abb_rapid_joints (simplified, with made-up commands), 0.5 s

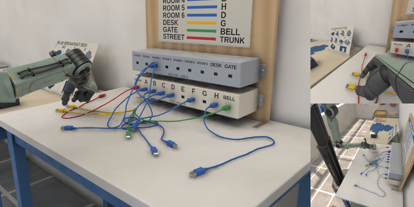R joints 15 -8 105 41 -64 -1, 531 65 52, 6 64 -77, 99 -12 -2, 15, tips 19 32 149, 21 80 150, 8 53 90, -14 48 79. Torso joints 757. Base. Camera -422 -690 366, 88 38 -27, 39 -92 -2
MoveAbsJ [14.7,-8.0,105.0,40.9,-64.2,-1.2], v10, fine, tool0;
g_MoveTo 15.3;
Set_thumb [19.2,32.1,148.5];
Set_index [20.6,80.4,150.2];
Set_middle [8.3,52.6,90.0];
Set_ring [-13.5,48.3,79.3];
Set_torso [757.5];
Set_base [0.0,0.0,0.0];

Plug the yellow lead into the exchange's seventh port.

MoveAbsJ [12.9,-8.3,103.9,40.6,-62.2,-0.9], v30, fine, tool0;
g_MoveTo 15.6;
Set_thumb [19.3,31.8,148.6];
Set_index [20.6,80.6,150.2];
Set_ring [-13.5,48.6,79.4];
Set_base [-0.1,0.0,0.0];
